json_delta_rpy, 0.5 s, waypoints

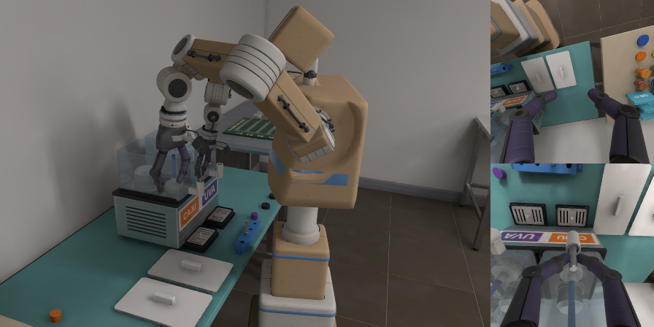R 372 -149 291, 20 -4 -98, 25 97 2, 6, tips 0 -10 146, 0 13 146. L 348 331 474, 8 -4 -100, 42 91 0, 48, tips 0 33 146, 0 -32 146. Base. Camera 106 1172 868, 7 -93 -37, -100 -9 3

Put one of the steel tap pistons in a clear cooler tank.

{"right": {"position": {"x": -0.5, "y": 0.7, "z": -2.4}, "rotation": {"roll": 0.1, "pitch": -0.1, "yaw": 0.0}, "grip": 0.00, "thumb": {"thumb_x": 0.0, "thumb_y": 1.0, "thumb_z": 0.0}, "index": {"index_x": 0.0, "index_y": -1.0, "index_z": 0.0}}, "left": {"position": {"x": -0.1, "y": 0.1, "z": 0.0}, "rotation": {"roll": 0.1, "pitch": 0.0, "yaw": 0.0}, "grip": 0.39, "thumb": {"thumb_x": 0.0, "thumb_y": 0.4, "thumb_z": -0.7}, "index": {"index_x": 0.0, "index_y": 0.2, "index_z": 0.0}}}
